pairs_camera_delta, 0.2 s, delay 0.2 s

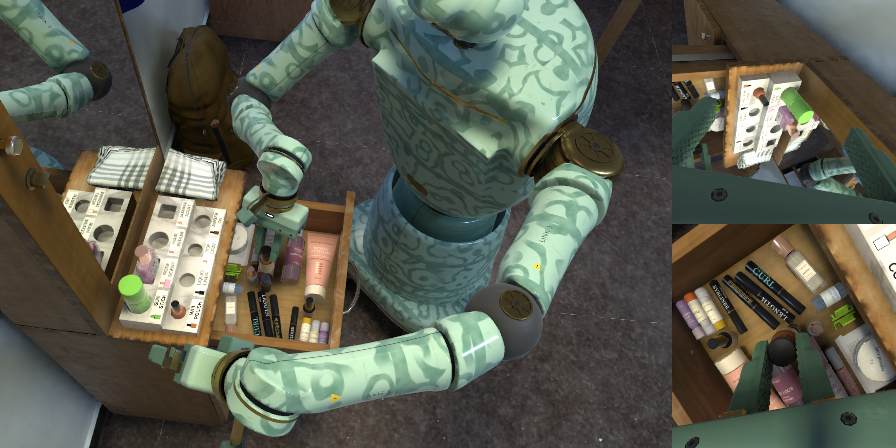R -131 51 1095, -22 75 63, -91 -39 16, 21. L -186 190 776, -56 7 82, -78 -36 -50, 110. Base. Camera 1133, 8 -51 -85

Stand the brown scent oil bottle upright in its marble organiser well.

R: position x=-63 y=-68 z=-44 rotation rx=-0.3 ry=+3.1 rz=+5.5 grip=-6 | L: position x=+0 y=+0 z=+0 grip=+1 | base forward=+0 left=+0 turn_left=+0.0
